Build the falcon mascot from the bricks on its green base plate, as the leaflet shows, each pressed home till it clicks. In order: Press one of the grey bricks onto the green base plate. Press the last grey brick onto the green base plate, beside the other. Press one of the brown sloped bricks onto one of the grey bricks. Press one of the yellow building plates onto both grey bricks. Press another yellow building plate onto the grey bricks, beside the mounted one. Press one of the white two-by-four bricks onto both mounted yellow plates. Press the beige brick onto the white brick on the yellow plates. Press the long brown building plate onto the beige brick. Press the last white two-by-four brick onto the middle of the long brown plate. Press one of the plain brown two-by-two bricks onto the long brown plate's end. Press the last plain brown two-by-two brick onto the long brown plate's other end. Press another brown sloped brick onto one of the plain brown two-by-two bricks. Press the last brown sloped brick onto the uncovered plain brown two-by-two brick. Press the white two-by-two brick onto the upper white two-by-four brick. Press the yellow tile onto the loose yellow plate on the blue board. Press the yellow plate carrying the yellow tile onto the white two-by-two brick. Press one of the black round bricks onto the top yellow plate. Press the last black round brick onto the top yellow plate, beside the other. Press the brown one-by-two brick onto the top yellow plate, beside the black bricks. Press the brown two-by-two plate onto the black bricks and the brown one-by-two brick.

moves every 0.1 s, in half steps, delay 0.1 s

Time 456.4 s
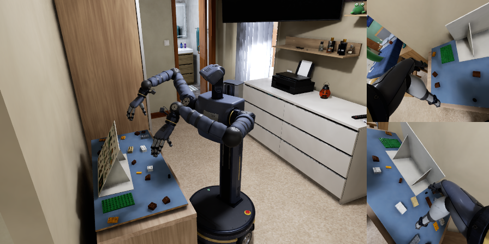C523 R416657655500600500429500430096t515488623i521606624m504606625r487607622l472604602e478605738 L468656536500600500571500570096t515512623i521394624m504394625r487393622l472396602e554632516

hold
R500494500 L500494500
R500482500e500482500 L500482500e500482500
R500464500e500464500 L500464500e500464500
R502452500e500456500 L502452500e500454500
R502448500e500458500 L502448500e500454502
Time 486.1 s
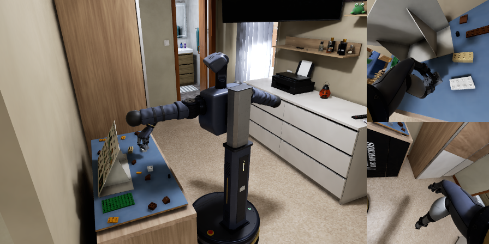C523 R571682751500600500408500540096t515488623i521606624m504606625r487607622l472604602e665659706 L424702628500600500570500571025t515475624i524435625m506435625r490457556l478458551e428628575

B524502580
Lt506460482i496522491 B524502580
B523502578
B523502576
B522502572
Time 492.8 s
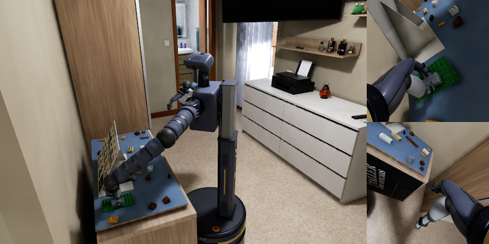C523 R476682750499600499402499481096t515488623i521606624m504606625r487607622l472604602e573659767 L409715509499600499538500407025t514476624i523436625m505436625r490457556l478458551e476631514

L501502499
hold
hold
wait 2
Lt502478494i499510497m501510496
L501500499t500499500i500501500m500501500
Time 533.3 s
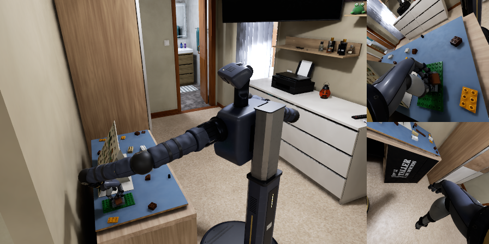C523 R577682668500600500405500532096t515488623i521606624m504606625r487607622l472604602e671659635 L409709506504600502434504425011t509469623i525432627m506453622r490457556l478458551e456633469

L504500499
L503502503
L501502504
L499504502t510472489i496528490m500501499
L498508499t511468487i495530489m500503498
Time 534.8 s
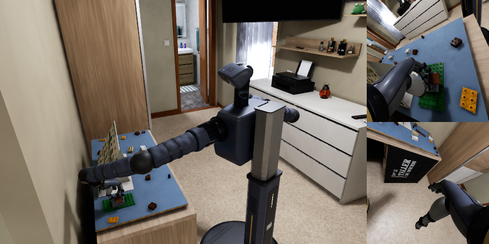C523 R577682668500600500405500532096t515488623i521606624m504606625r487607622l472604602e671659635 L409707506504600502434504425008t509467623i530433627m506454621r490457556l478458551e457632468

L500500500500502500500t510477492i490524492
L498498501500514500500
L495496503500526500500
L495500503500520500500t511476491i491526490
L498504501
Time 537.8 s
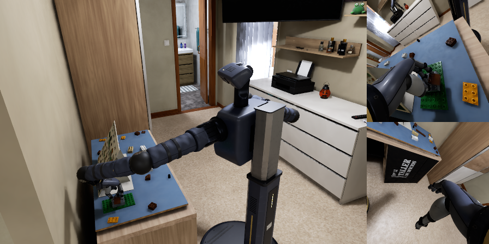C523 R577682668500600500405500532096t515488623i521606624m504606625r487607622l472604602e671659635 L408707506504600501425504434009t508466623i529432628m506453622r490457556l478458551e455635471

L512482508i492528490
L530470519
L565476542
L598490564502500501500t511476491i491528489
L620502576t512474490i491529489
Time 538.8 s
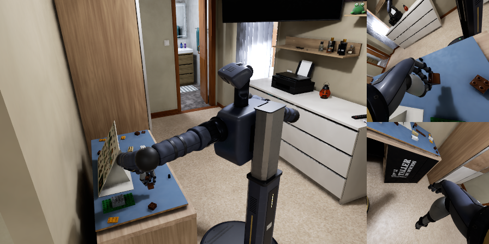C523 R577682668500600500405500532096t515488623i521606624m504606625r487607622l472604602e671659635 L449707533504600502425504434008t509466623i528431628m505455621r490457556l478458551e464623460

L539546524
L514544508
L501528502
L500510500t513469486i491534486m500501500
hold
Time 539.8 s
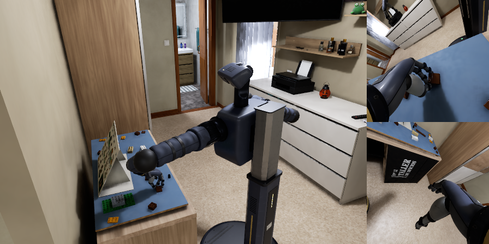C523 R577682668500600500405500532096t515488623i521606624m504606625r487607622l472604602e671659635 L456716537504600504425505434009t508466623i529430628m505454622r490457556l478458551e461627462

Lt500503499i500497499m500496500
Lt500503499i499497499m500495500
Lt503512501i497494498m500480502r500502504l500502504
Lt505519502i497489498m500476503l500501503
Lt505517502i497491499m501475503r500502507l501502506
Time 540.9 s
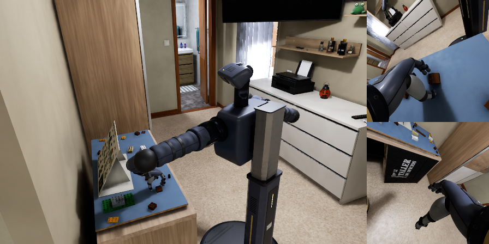C523 R577682668500600500405500532096t515488623i521606624m504606625r487607622l472604602e671659635 L456716537504600504425505434055t515488624i524417625m506418625r490459565l478461559e461627462

L500494500r500501501
L500486500
L502474501
L502462501
L500450500
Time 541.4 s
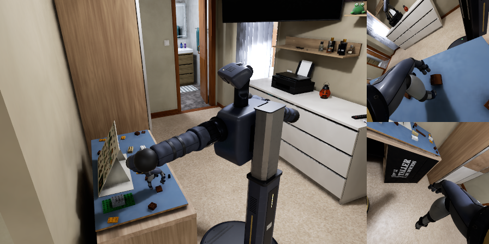C523 R577682668500600500405500532096t515488623i521606624m504606625r487607622l472604602e671659635 L456712538504600504425505434056t515488624i524417625m507418625r490460566l479461559e462626462

L500448500
L501466498
hold
L500500500
hold
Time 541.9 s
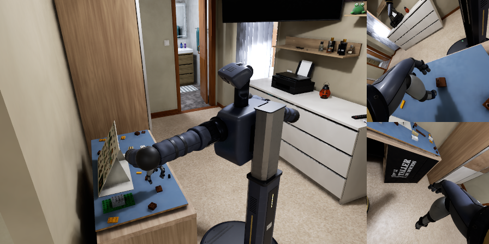C523 R577682668500600500405500532096t515488623i521606624m504606625r487607622l472604602e671659635 L456703537504600504425505434056t515488624i524417625m507418625r490460566l479461559e464622459

L501498498
L503480490e512498487
L507460477498498501500e529482473
L514454452
L520460431495498503500
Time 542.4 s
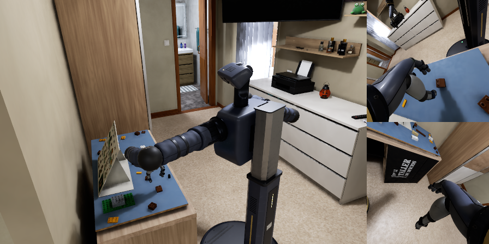C523 R577682668500600500405500532096t515488623i521606624m504606625r487607622l472604602e671659635 L457698534503600503425504434056t515488624i524417625m507418625r490460566l479461559e467621456

L517464432496498505500
L514468444497498503500
L512472460
L508478473498500499500
L502488486
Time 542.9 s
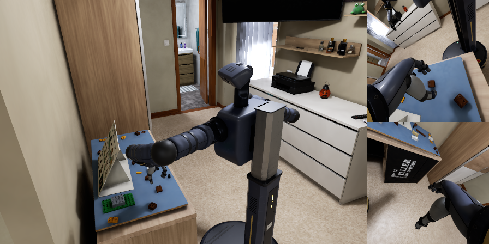C523 R577682668500600500405500532096t515488623i521606624m504606625r487607622l472604602e671659635 L461689519500600501426501433056t515488624i524417625m507418625r490460566l479461559e482610447

hold
hold
hold
L500500500 B500500496
B500500484
B500500466
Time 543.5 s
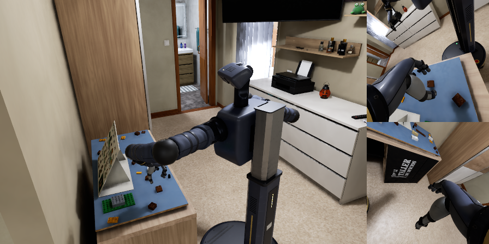C523 R577682668500600500405500532096t515488623i521606624m504606625r487607622l472604602e671659635 L461688518500600500426500433056t515488624i524417625m507418625r490460566l479461559e483609447

R502500501 L501500502 B500500450
R504500501 L501500504 B500500440
B500500435
B500500434
B500500439
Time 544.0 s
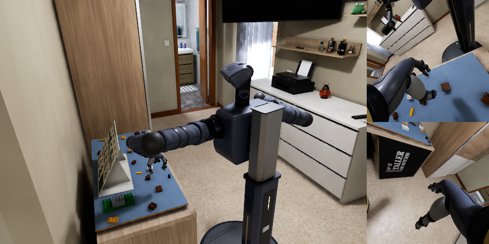C523 R601682666500600500413500549096t515488623i521606624m504606625r487607622l472604602e687659616 L459688540500600500415500447056t515488624i524417625m507418625r490460566l479461559e468609466

B500500450
B500500465
R498500500 B500500483
L498500498
L498500496
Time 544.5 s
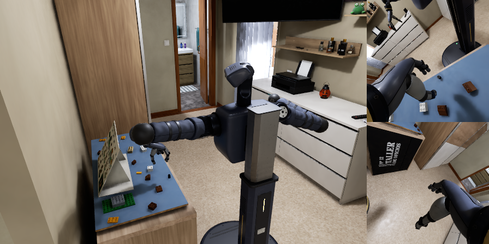C523 R621682661499600500422500563096t515488623i521606624m504606625r487607622l472604602e697659597 L461688559500600500408500462056t515488624i524417625m507418625r490460566l479461559e457609485

R498500500
hold
hold
hold
L533510488
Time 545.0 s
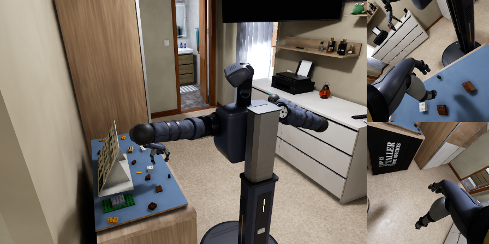C523 R620682661500600500422500562096t515488623i521606624m504606625r487607622l472604602e697659598 L461688558500600500408500462056t515488624i524417625m507418625r490460566l479461559e457609484

L568524473
L591542448
L583554426
L519556419
L447552425500500500500
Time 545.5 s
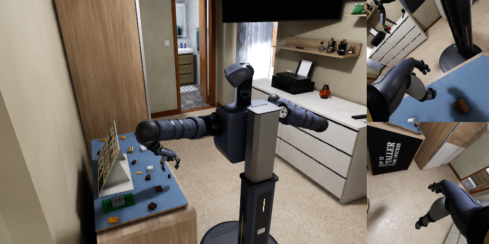C523 R620682661500600500422500562096t515488623i521606624m504606625r487607622l472604602e697659598 L477697548500600500408500462056t515488624i524417625m507418625r490460566l479461559e464603479

L410540448
L412526474
L439524490
L468528498
L488520501
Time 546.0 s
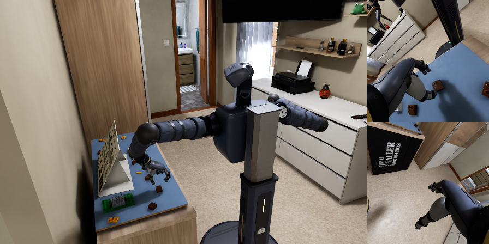C523 R620682661500600500422500562096t515488623i521606624m504606625r487607622l472604602e697659598 L460707536501600500408501462056t515488624i524417625m507418625r490460566l479461559e463607479

hold
hold
hold
L500512500t500495500i500505500m500505500
L500526500500498500500
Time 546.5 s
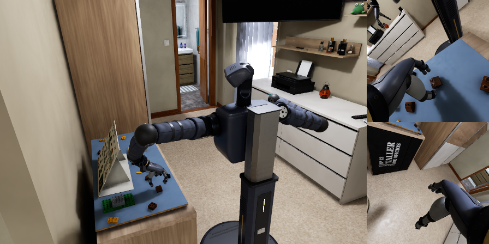C523 R620682661500600500422500562096t515488623i521606624m504606625r487607622l472604602e697659598 L459710536500600500408500462055t515488624i524418625m507418625r490460566l479461559e461608480

L500530500t500495500i500505500m500505500
L500526500t500496500i500505500m500505500
L500516500t500496500i500505500m500505500
L502508500i500505500m500505500
Lt500497500i500505500m500505500
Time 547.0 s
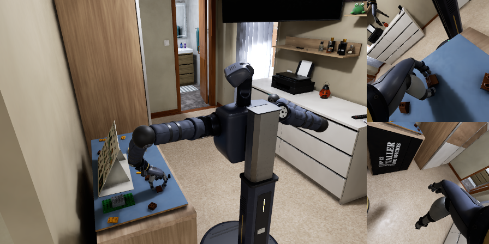C523 R620682661500600500422500562096t515488623i521606624m504606625r487607622l472604602e697659598 L459716536500600500408500461039t515481624i524426625m506427625r490460566l479461559e458611482

Lt500497500i500505500m500505500
Lt500496500i500505500m500505500
Lt500496500i500505500m500505500
Lt500496500i500505500m500505500
L500496498t500494499i500503499m500503499
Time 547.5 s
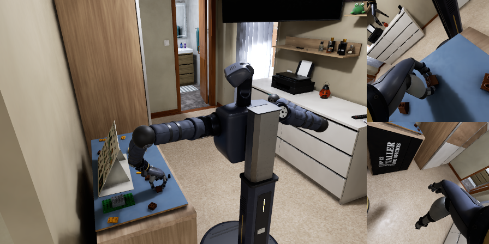C523 R620682661500600500422500562096t515488623i521606624m504606625r487607622l472604602e697659598 L459716536500600500408500461029t515478624i524433626m507433626r490460566l479461559e458611482

L501476488t502478494i499509497m499510496r500499498l500500498
L502454472t504464486i498516494m499516492r500500497
L497450430t505461484i497518494m499518491r500500497l501500497
L487458391t504461484i497520493m499520491r500500497
L460470374500502500500r500500497l501500498
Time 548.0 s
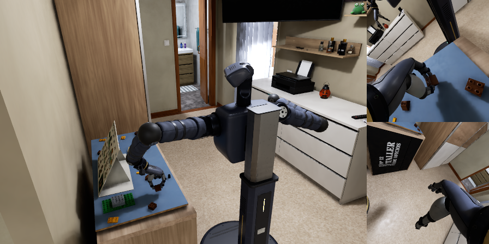C523 R620682661500600500422500562096t515488623i521606624m504606625r487607622l472604602e697659598 L458707525500600500408500461025t515475624i523434625m506435625r490460563l479461557e466605477

L430480382r500500497l500500498
L400488404r500500497l500500498
L377492432
L368496467r500499497l500499498
L369500497498502500500
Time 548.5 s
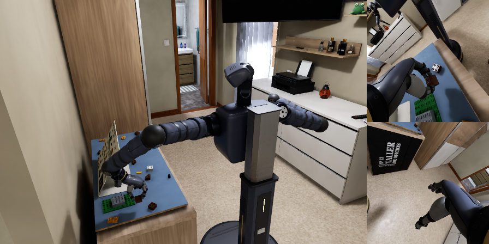C523 R620682661499600500422500562096t515488623i521606624m504606625r487607622l472604602e697659598 L435703499500600501408501461025t515475624i523435625m506435625r490460559l479461554e470606473

L385504522
L410510536t505461483r499499499l500499499
L444520532
L473528520
L491520509r500499499l500499499
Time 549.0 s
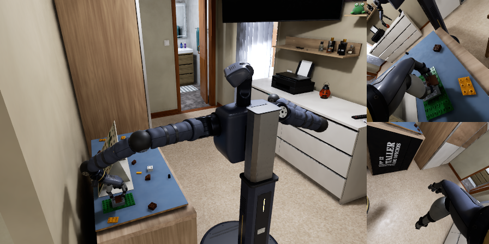C523 R620682661500600500422500562096t515488623i521606624m504606625r487607622l472604602e697659598 L411705504501600500407501462025t515475624i523435625m506435625r490459557l478459552e453618487

hold
hold
hold
hold
L500504502500502500500
L502508502
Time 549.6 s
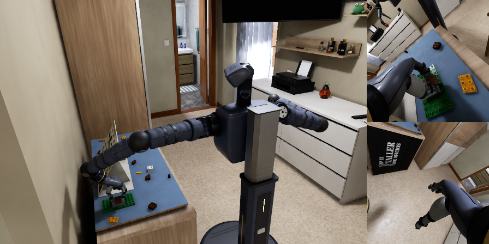C523 R620682661500600500422500562096t515488623i521606624m504606625r487607622l472604602e697659598 L411707505500600500407500462025t515475624i523435625m506435625r490458556l478458551e452620489

L502508502500502500500
L500506500
L500506500
L500508500
L500510500
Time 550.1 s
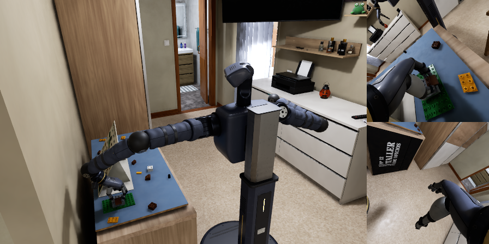C523 R620682661500600500422500562096t515488623i521606624m504606625r487607622l472604602e697659598 L411709505500600500407500464025t515475624i523435625m506435625r490458556l478458551e451620489

L500514500
L500518500
L500518500
L500520500
hold
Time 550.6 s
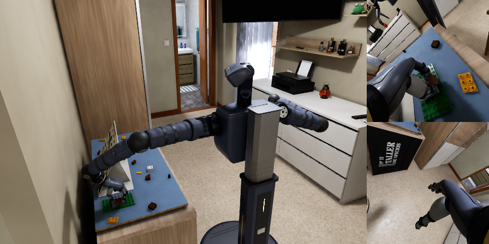C523 R621682661499600500422500562096t515488623i521606624m504606625r487607622l472604602e697659598 L411710505500600500407500463025t515475624i523435625m506435625r490458556l478458551e450621490

L498514500
L498510500
L498508500
L500506500
L500506500
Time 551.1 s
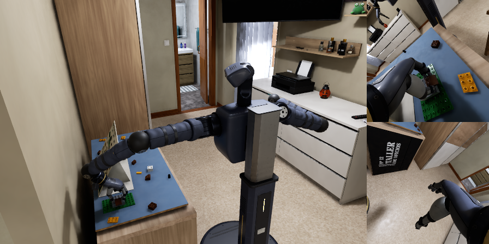C523 R620682661499600500422500562096t515488623i521606624m504606625r487607622l472604602e697659598 L411710505500600500407500463025t515475624i523435625m506435625r490458556l478458551e451621490

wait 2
L500504500t502479494i499510497m500510496
L500502500t500499500i500501500m500501500
L500498500t500501500i500499500m500499500
L500494500t500502500i500497500m500497500
L500482500t500503500i500496500m500496500
L500470500t500506500i500492500m500492500r500501502l500501501
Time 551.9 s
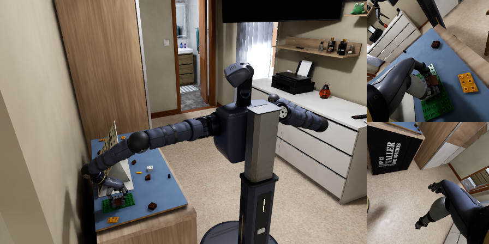C523 R620682661500600500422500562096t515488623i521606624m504606625r487607622l472604602e697659598 L411710505500600500407500464030t515478624i524433625m506433625r490458556l478458551e451621489

L500464498t500505500r500503503l501502505
L500466500t500502500r500501506l500501503
L500480500m500498500r500501504l501502503
L500494500t500499500r500500503l501502503
Lr500500502
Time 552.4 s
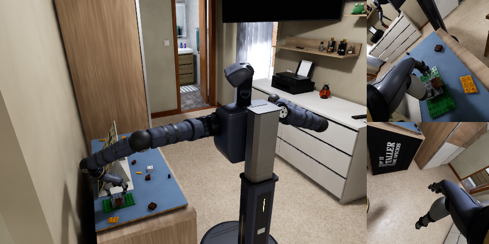C523 R620682661500600500422500562096t515488623i521606624m504606625r487607622l472604602e697659598 L411702505500600500407500464043t515483624i524425625m506425625r490460561l478460555e453618487

Lr500500502l500500502
Lr500500502l500500502
Lt500503501i499495501m499504498r500500502
Lt500512502i497485502m499517488l500500501
Lt500522501i495479501m499530468l500499501
Lt500525498i494476497m500525459r500500501
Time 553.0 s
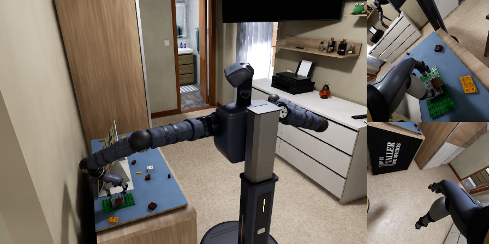C523 R620682661500600500422500562096t515488623i521606624m504606625r487607622l472604602e697659598 L411702505500600500407500464047t515487625i523418627m506432621r490460565l479462559e453618487

Li494484496m501513468
Lm501502482
Lm501500492
Lm500500496
hold
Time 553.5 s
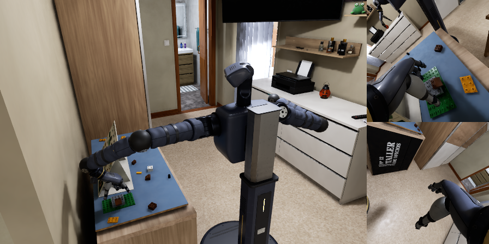C523 R620682661500600500422500562096t515488623i521606624m504606625r487607622l472604602e697659598 L411702505500600500407500464071t515511623i515394623m506456576r490460566l478461560e453618487

hold
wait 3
L500472500500488500500t500493501i500515502
L500444500500472500500t500489501i500518498e523472478
L500430496500448500500t500486500i500515496
L500430496500428500500t500488496i500512485
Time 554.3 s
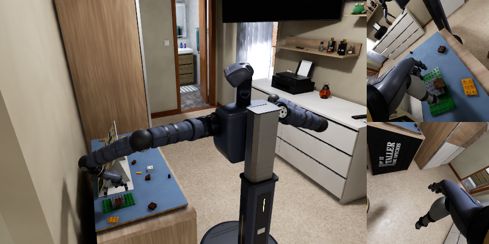C523 R620682661500600500422500562096t515488623i521606624m504606625r487607622l472604602e697659598 L411696505500600500411500455058t515505624i515408625m506457575r490460566l478461560e455615484

L496432494500418500500t500489489i501511485e560488442
L491436491502416500500t501488483i502510489e570512433
L489444485502418500500t501490486i502510496e566514442
L487450479500424500500t501488493e563506454
L482460473500436500500t501490498e550506467
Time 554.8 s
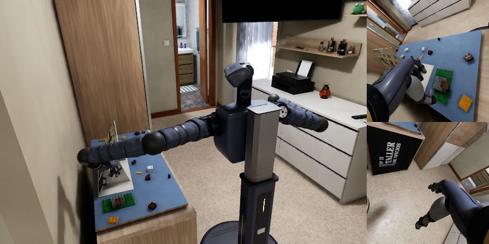C523 R620682661500600500422500562096t515488623i521606624m504606625r487607622l472604602e697659598 L409679503500600500464500407028t516485609i517426608m506457575r490460566l478461560e471613470

L478472471500448500500t501492499i500502500
L478490475500460500500t500498499i500505499m500500499r500499499l500500499
L483504479500472500500t500503500i500503501r500499500l501500500
L491506489t500499500
L498502496500496502500t501497500m500500501r500500501
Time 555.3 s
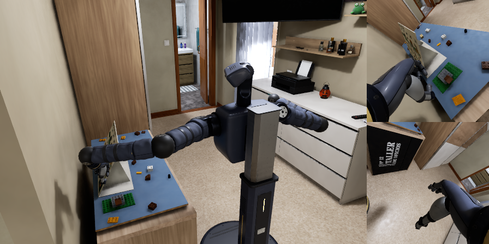C523 R620682661500600500422500562096t515488623i521606624m504606625r487607622l472604602e697659598 L404673496501600500508500400015t517476606i517434607m506457574r490460566l479461559e479613465

Li500501499
Lt501493498i502508496m500500499r500500498l500500499
Lt500499500i500500499m500499500r500501500l499500500
Li500498501 B503500500
Li499496502m500500501r500500501l500500501 B510500500
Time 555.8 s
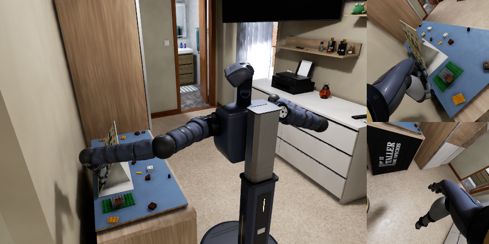C523 R620682661500600500422500562096t515488623i521606624m504606625r487607622l472604602e697659598 L404673496500600500510500400008t518470605i518438606m506457573r490460565l479461559e479613465

B517500500
B524500500
B531500500
B537500499
B543500499
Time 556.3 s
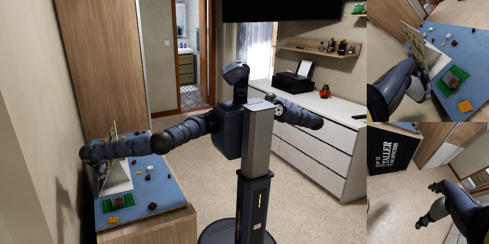C523 R616682670500600500422499562096t515488623i521606624m504606625r487607622l472604602e694659607 L400673505500600500510500400012t517472606i518434608m506457574r490460566l479461560e476613474

B548500500
B553500500
B558500500
B563500499
B566500499
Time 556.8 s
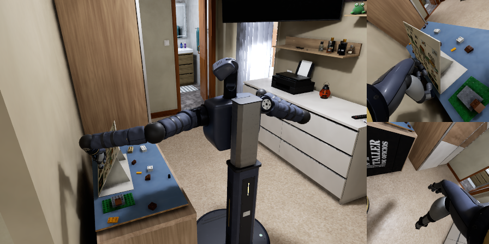C523 R607682695500600500422500562096t515488623i521606624m504606625r487607622l472604602e684659632 L390673530500600500510500400012t517472606i518434608m506457574r490460566l479461560e466613499

B568500499
B570500500
B572500500
B573500500
B573500499
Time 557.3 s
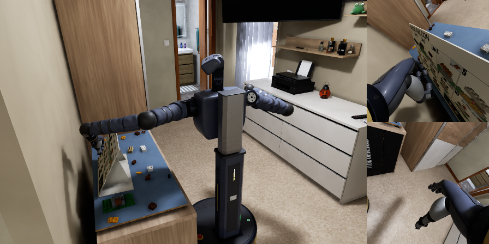C523 R594682730500600500422500563096t515488623i521606624m504606625r487607622l472604602e671659667 L377673565500600500509500400012t517472606i518434608m506457574r490460566l479461560e452613534

B573500499
B571500500
B569500500
B566500500
B563500499
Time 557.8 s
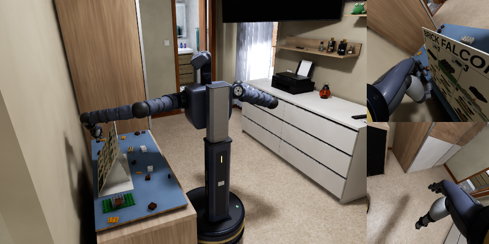C523 R580682766500600500422500563096t515488623i521606624m504606625r487607622l472604602e657659703 L363673602500600500509500400012t517472606i518434608m506457574r490460566l479461560e438613570

B559500499
B555500500
B550500500
B544500500
B538500500
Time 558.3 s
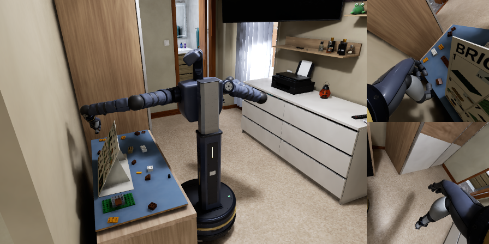C523 R569682795500600500422500563096t515488623i521606624m504606625r487607622l472604602e646659732 L351673631500600500509500400012t517472606i518434608m506457574r490460566l479461560e427613600

B532500500
B526500500
B519500500
B511500500
hold
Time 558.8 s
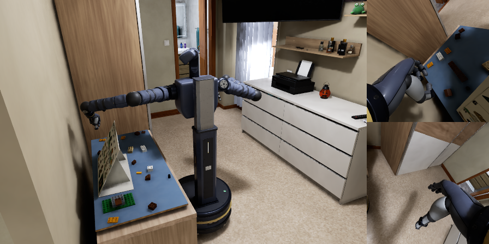C523 R563682810500600500422500563096t515488623i521606624m504606625r487607622l472604602e640659747 L346673647500600500509500400012t517472606i518434608m506457574r490460566l479461560e421613615

B501500500
B501500500
B503500500
B504500500
B504500500
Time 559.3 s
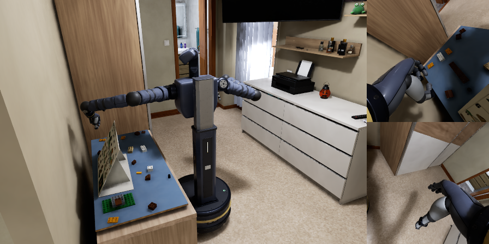C523 R562682811500600500422500563096t515488623i521606624m504606625r487607622l472604602e639659748 L345673648500600500509500400012t517472606i518434608m506457574r490460566l479461560e420613616

B505500500
B506500500
B507500500
B508500500
B509500500
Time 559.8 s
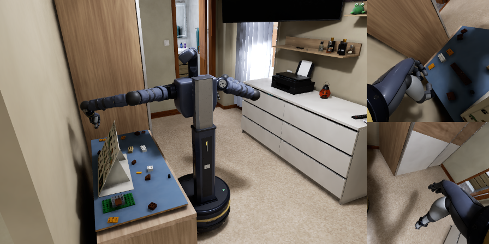C523 R561682814500600500422500563096t515488623i521606624m504606625r487607622l472604602e638659751 L344673651500600500509500400012t517472606i518434608m506457574r490460566l479461560e419613619

B510500500
B510500500
B510500500
B510500500
B511500500
